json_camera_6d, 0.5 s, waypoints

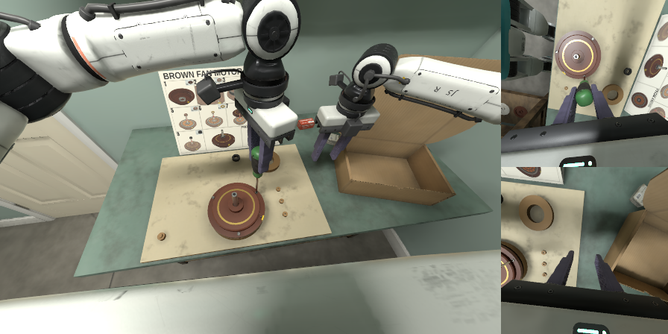R 231 -36 522, 0 58 81, 100 -8 6, 50. L 20 -14 401, 0 59 81, -48 -71 51, 33. Base. Camera 531, 0 -59 -81
{"right": {"position": [0.231, -0.036, 0.522], "rotation": [-0.097, -0.809, 0.580, 0.995, -0.079, 0.056], "gripper": 0.050}, "left": {"position": [0.020, -0.014, 0.401], "rotation": [-0.878, 0.387, -0.283, -0.479, -0.711, 0.515], "gripper": 0.033}, "base": [0.000, 0.000, 0.000]}

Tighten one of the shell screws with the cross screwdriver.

{"right": {"position": [0.231, -0.036, 0.522], "rotation": [-0.097, -0.809, 0.580, 0.995, -0.079, 0.056], "gripper": 0.050}, "left": {"position": [0.020, -0.016, 0.397], "rotation": [-0.809, 0.471, -0.351, -0.588, -0.653, 0.478], "gripper": 0.023}, "base": [0.000, 0.000, 0.000]}
